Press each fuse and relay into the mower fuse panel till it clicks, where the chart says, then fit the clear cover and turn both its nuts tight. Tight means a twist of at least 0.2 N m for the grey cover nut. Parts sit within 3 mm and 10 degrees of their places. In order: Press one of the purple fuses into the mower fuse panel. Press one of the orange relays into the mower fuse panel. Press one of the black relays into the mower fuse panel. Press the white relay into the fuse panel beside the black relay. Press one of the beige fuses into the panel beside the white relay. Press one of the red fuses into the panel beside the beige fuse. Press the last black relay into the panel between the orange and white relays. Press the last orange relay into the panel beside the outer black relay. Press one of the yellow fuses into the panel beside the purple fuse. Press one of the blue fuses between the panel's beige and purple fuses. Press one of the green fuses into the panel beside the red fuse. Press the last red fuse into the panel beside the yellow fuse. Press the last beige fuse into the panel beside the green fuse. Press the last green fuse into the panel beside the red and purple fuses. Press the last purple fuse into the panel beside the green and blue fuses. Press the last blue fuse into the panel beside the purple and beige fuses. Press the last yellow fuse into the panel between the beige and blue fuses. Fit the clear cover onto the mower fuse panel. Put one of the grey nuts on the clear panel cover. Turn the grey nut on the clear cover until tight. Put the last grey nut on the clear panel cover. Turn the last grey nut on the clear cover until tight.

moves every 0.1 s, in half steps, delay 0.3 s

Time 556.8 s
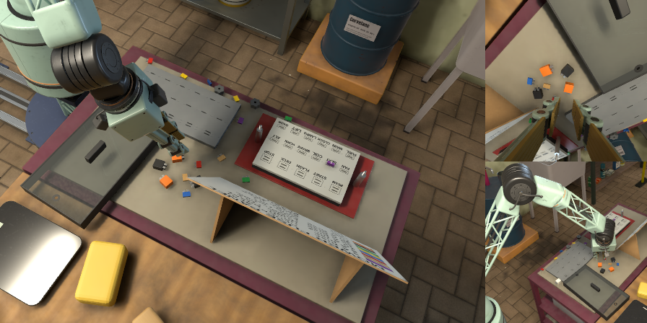C560 R471713381540591511475500597029e398551443

R502516501501500503500
hold
hold
R500500500
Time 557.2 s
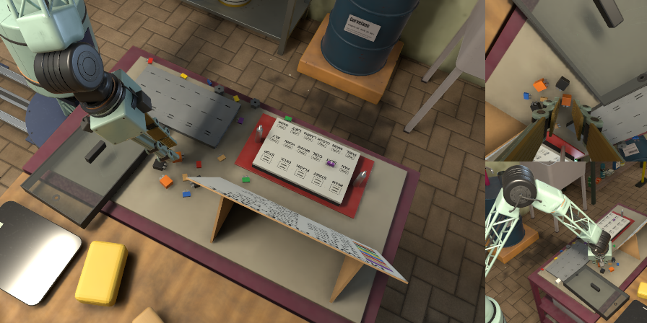C560 R469719381542590509479500598029e398553441

hold
R500506500
R500510500
R502520501
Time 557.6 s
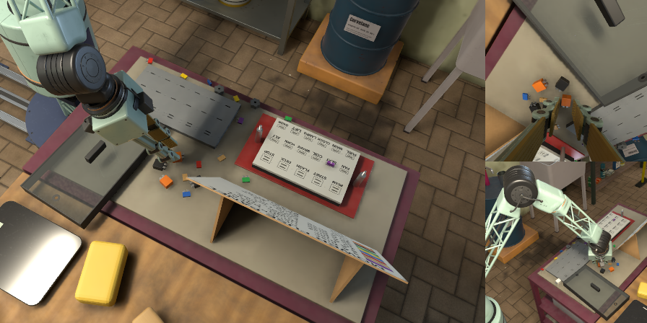C560 R469720381541591509479500598029e399553441

R502526501
R500528500
R498522499
R498512499
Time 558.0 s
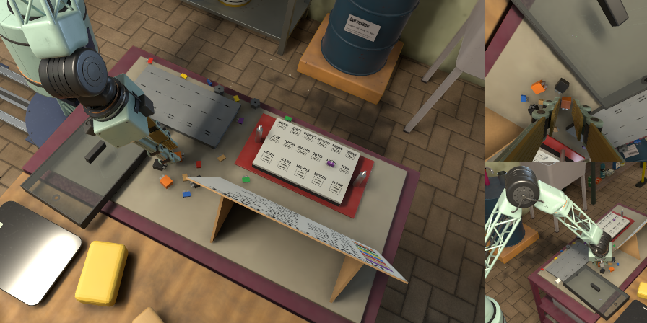C560 R470723381541591509479500598029e400554439

R500504500
hold
R502504501500500500490
R502504501500500500490
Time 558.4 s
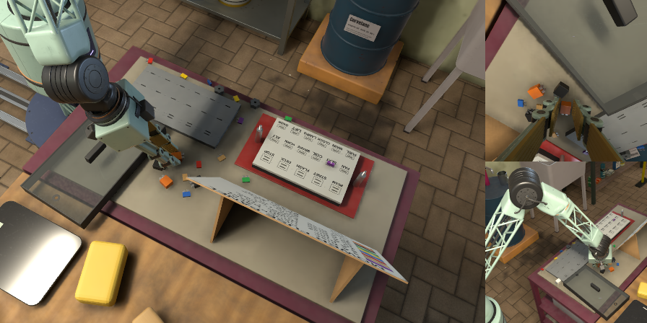C560 R469726381541591509479500598029e400556437

R502504501500500500490
R500502500500500500490
R500502500500500500490
R500502500500500500490
hold
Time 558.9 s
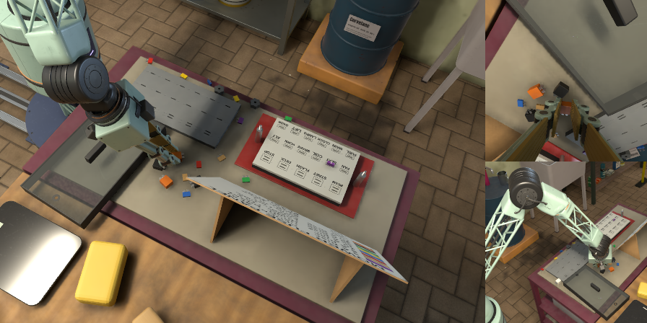C560 R469726381542591509479500598021e401556437

hold
R502492501
R502476501
R504454500499498502500
R512440498499494502500
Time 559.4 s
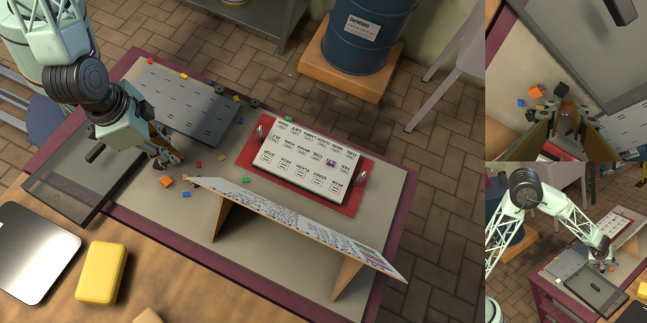C560 R469726381542590509479500598021e400556437

R534440496501482507500
R559448494501470513500
R591472487498458525500
R614488486495450533500
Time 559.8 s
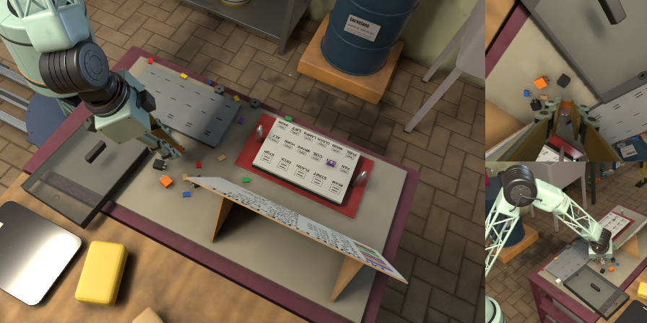C560 R472714381539591510474500597021e399552443

R628500483491448537500
R630502484486448540500
R630504484478452539500
R628504483471456540500
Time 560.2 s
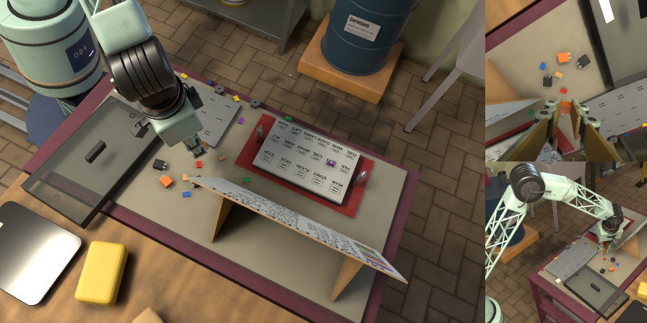C560 R493710378513597518445492583021e420563440

R630504484465460540500
R630504484457462541500
R630504484452466539500
R632502482444468538500
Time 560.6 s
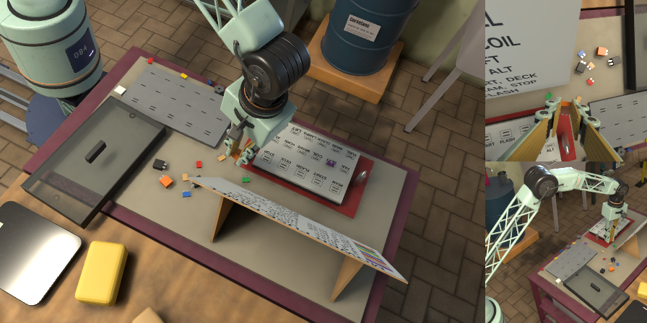C560 R518710374481598502425484564021e451582442

R633502481437470533500
R633502481432472529500
R630504482428474523500
R628506483427476516500
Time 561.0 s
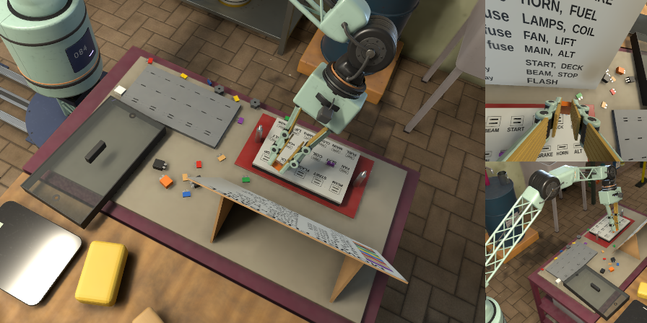C560 R544709369460585466417482553021e479606453

R611512487433480510500
R584520491446484504500
R552524493462488502500
R525522497480492501500
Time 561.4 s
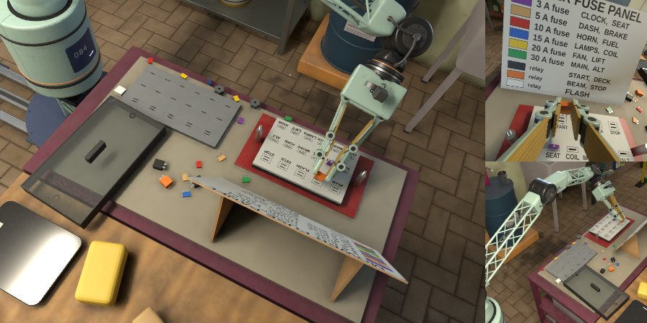C560 R569710366457556429412493547021e498632466

R509516499
hold
hold
hold
